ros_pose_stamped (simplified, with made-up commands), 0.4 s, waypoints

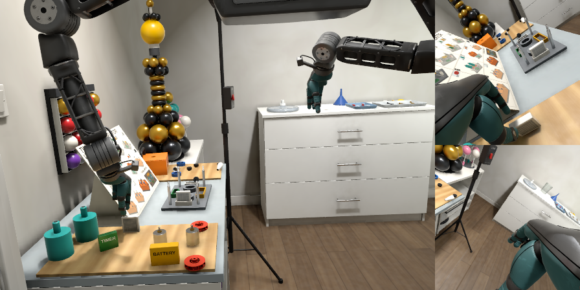R 370 -139 324, 0 0 -100, 100 -1 0, 96, tips 15 -12 123, 21 106 124, 4 106 125, -13 107 122. L 100 469 85, 0 1 -100, -100 -9 0, 15, tips 15 -26 125, 15 -68 125, 6 -44 74, -10 -40 66. Base. Camera -834 117 476, 97 7 -22, 6 -100 -6
right_pose: {position: {x: 0.3701, y: -0.1391, z: 0.3243}, orientation: {x: -0.710, y: -0.704, z: 0.000, w: 0.000}}
right_gripper: {position: 0.0960}
right_thumb: {thumb_x: 0.0149, thumb_y: -0.0120, thumb_z: 0.1231}
right_index: {index_x: 0.0211, index_y: 0.1056, index_z: 0.1242}
right_middle: {middle_x: 0.0039, middle_y: 0.1063, middle_z: 0.1253}
right_ring: {ring_x: -0.0125, ring_y: 0.1067, ring_z: 0.1216}
left_pose: {position: {x: 0.1001, y: 0.4688, z: 0.0851}, orientation: {x: -0.737, y: 0.675, z: 0.004, w: 0.004}}
left_gripper: {position: 0.0149}
left_thumb: {thumb_x: 0.0148, thumb_y: -0.0261, thumb_z: 0.1247}
left_index: {index_x: 0.0152, index_y: -0.0681, index_z: 0.1253}
left_middle: {middle_x: 0.0065, middle_y: -0.0439, middle_z: 0.0742}
left_ring: {ring_x: -0.0097, ring_y: -0.0400, ring_z: 0.0662}
base: {forward: 0.0000, left: 0.0000, turn_left: 0.000}

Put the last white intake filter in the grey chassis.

right_pose: {position: {x: 0.3702, y: -0.1388, z: 0.3242}, orientation: {x: -0.710, y: -0.704, z: 0.000, w: 0.000}}
left_pose: {position: {x: 0.1025, y: 0.4642, z: 0.0706}, orientation: {x: -0.724, y: 0.690, z: 0.006, w: -0.001}}
left_gripper: {position: 0.0147}
left_thumb: {thumb_x: 0.0147, thumb_y: -0.0263, thumb_z: 0.1247}
left_index: {index_x: 0.0146, index_y: -0.0675, index_z: 0.1251}
left_middle: {middle_x: 0.0064, middle_y: -0.0436, middle_z: 0.0739}
left_ring: {ring_x: -0.0097, ring_y: -0.0400, ring_z: 0.0659}
